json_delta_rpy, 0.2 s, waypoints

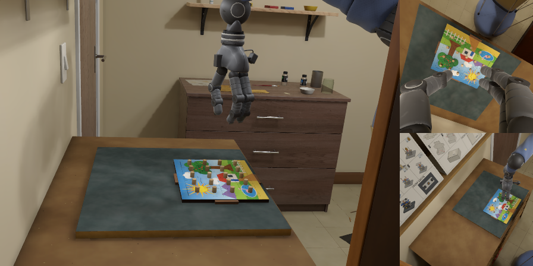R 600 -112 222, -1 1 -100, -45 90 1, 60, tips 0 -42 177, 15 40 178, -15 40 178. Base. Camera 784 990 510, -10 -95 -30, -99 8 7

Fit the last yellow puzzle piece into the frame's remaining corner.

{"done": true}
